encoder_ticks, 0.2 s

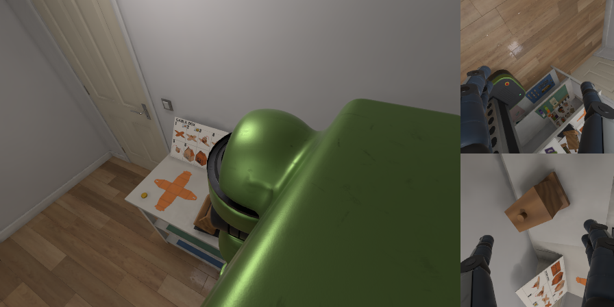R joints 88 -18 128 -8 -42 -164, 90 -647 1107, 6 -50 -87, 17 86 -48, 126, tips 0 -75 145, 12 74 146, -12 74 146. L joints 72 20 72 70 -110 87, 369 592 1025, 38 -33 -86, 70 -51 50, 126, tips 0 75 145, 12 -74 147, -12 -74 147. Torso joints 808. Base. Head -67 46. Camera 64 -72 1816, 28 -64 -72, -92 -40 0
3053,1846,3506,1960,1575,186,126,0,-75,145,12,74,146,-12,74,146,2870,2272,2869,2841,797,3036,126,0,75,145,12,-74,147,-12,-74,147,808,0,0,2048,1291,2570

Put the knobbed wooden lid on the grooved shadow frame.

3054,1848,3501,1960,1577,186,126,0,-75,145,12,74,146,-12,74,146,2870,2272,2869,2841,797,3036,126,0,75,145,12,-74,147,-12,-74,147,808,0,0,2048,1291,2570
